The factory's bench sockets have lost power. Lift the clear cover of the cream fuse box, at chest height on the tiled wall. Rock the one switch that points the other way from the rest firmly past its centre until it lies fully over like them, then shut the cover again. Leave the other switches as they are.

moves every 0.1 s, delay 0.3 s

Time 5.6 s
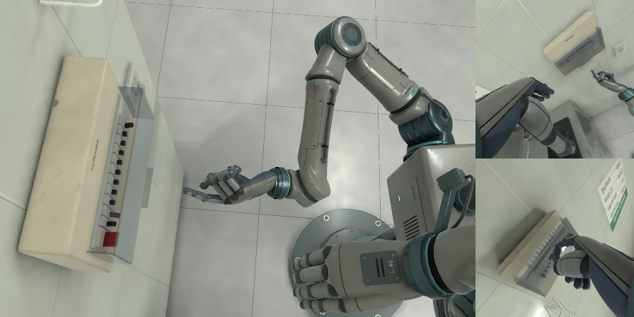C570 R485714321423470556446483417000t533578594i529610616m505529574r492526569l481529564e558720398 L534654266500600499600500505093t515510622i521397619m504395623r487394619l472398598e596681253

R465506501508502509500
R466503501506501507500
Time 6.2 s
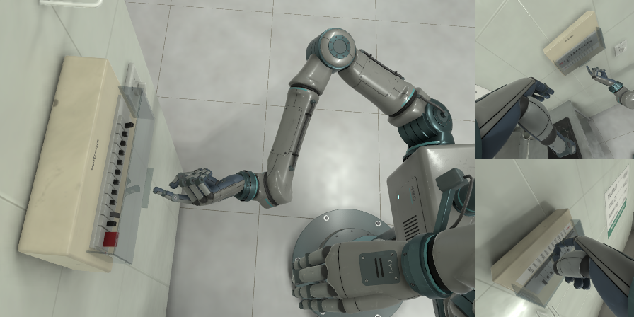C570 R469716321431451553447485417000t533578594i529610616m505529574r492526569l481529564e553725393 L534654266501600499600500505093t515510622i521397619m504395623r487394619l472398598e596681253

R500486500e499507503
R505485500
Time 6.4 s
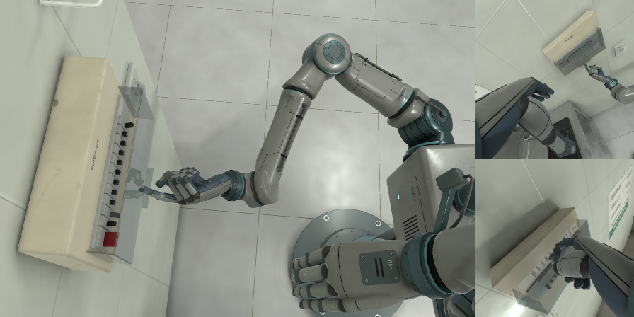C570 R463715322432450554446484417000t533578594i529610616m505529574r492526569l481529564e551728392 L534654266501600499600500505093t515510622i521397619m504395623r487394619l472398598e596681253

R512486499
R518484499
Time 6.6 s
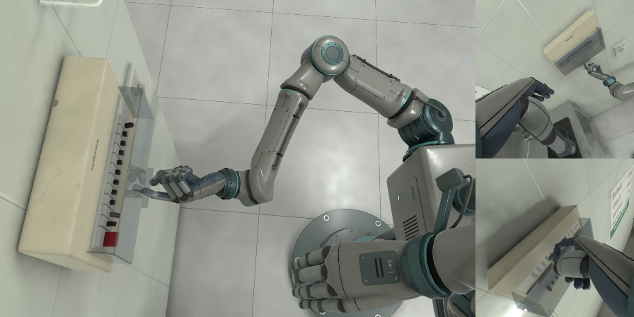C570 R461712322432450553446484417000t533578594i529610616m505529574r492526569l481529564e551729392 L534654266501600499600499505093t515510622i521397619m504395623r487394619l472398598e596681253

R526481498
R532476498
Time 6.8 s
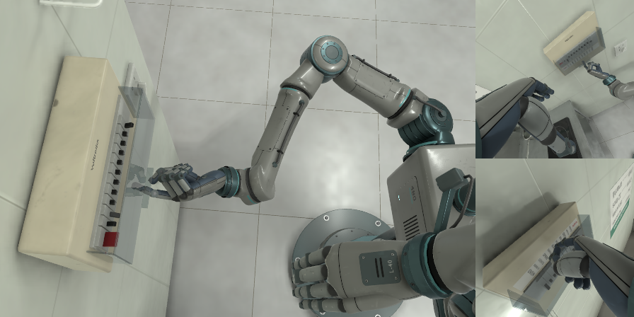C570 R462710322432450553446485417000t533578594i530611615m505529574r492526569l481529564e551730392 L534654266501600499600500505093t515510622i521397619m504395623r487394619l472398598e596681253

R532472498i498500500
R529469498
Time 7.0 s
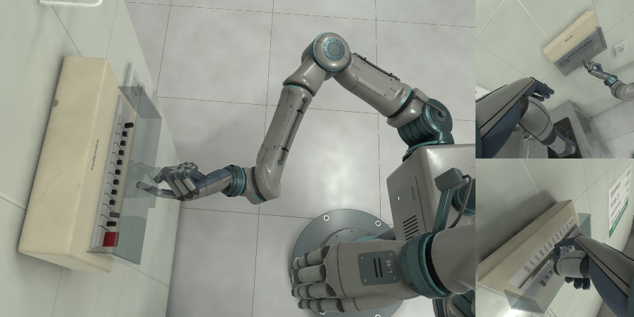C570 R466707322432450553446485417000t533578594i530610615m505529574r492526569l481529564e552728394 L534654266501600499600499505093t515510622i521397619m504395623r487394619l472398598e596681253

R524464497i498499500
R519461498499500499500
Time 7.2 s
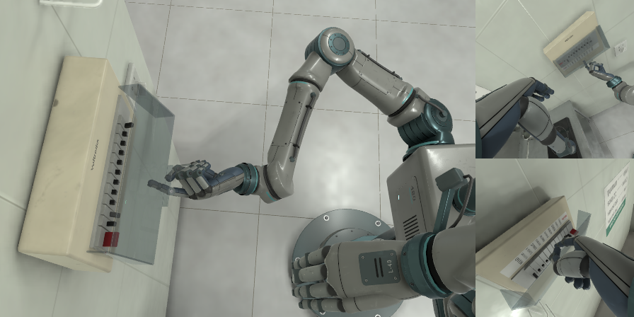C570 R473701321432450553447485417000t533578594i530610615m505529574r492526569l481529564e554726395 L534654266501600499600499505093t515510622i521397619m504395623r487394619l472398598e596681253

R513457499498500496500
R506457499498500493500i499498501
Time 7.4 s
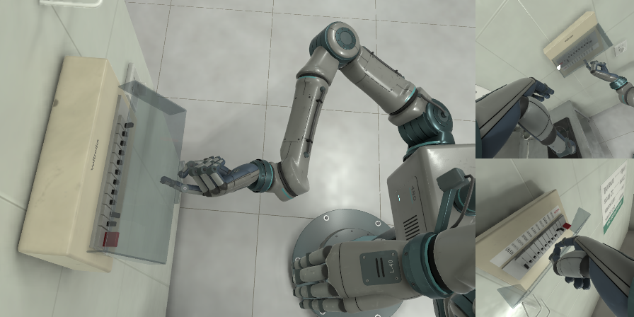C570 R479695321432450553446485417000t533578594i529611615m505529574r492526569l481529564e556722396 L534654266501600499600500505093t515510622i521397619m504395623r487394619l472398598e596681253

R501460499498499495500
R497467500499499498500
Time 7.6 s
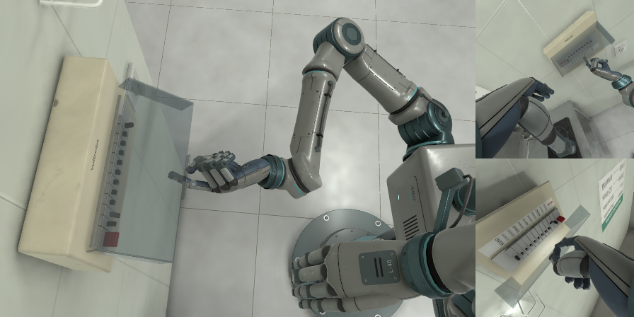C570 R483686320431451554446485417000t533578594i529610615m505529574r492526569l481529564e558719396 L534654266501600499600499505093t515510622i521397619m504395623r487394619l472398598e596681253

R496480499i498499501
R496493497
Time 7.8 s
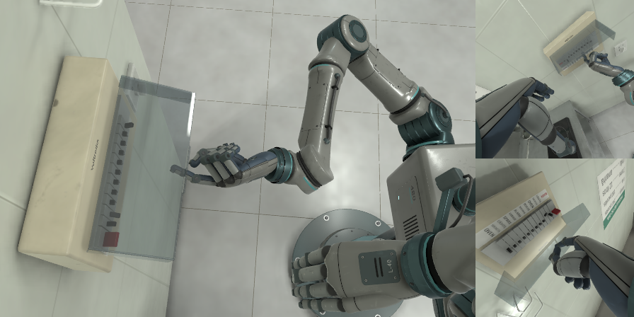C570 R484677320429455555445487418000t533578594i529610615m505529574r492526569l481529564e560715395 L534654266501600499600499505093t515510622i521397619m504395623r487394619l472398598e596681253

R493507491499499499500i497500500
R489517485499500498500
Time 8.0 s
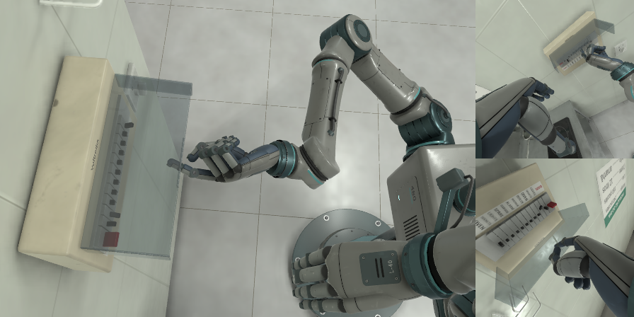C570 R484670320428457555445487418000t533578594i530609616m505529574r492526569l481529564e560713393 L534654266501600499600500505093t515510622i521397619m504395623r487394619l472398598e596681253

R483527478499500497500i500502499
R479531474499500496500i502501500
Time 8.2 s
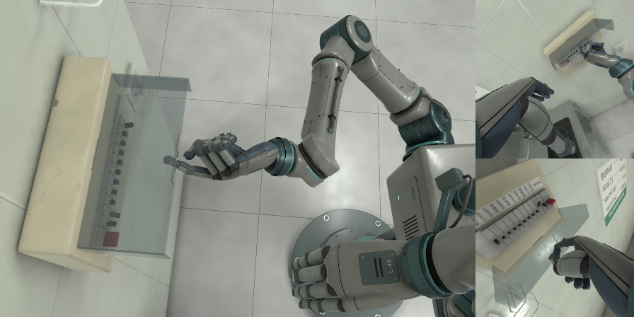C570 R483668319428457555445487417000t533578594i529608617m505529574r492526569l481529564e560712392 L534654266501600499600500505093t515510622i521397619m504395623r487394619l472398598e596681253

R479532474499500496500i502501500
R483527478499500497500
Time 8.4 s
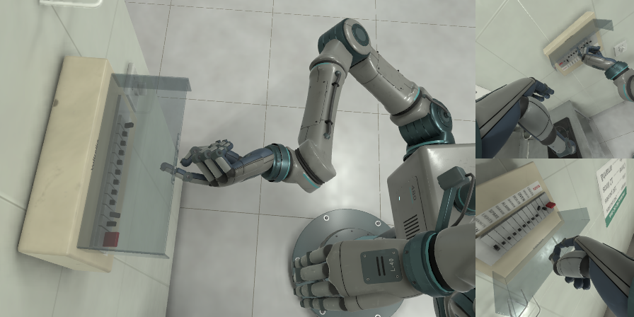C570 R481671317427459555445487418000t533578594i527609616m505529574r492526569l481529564e558713389 L534653266500600499600500505093t515510622i521397619m504395623r487394619l472398598e596681253

R488519485
R493511491500499499500
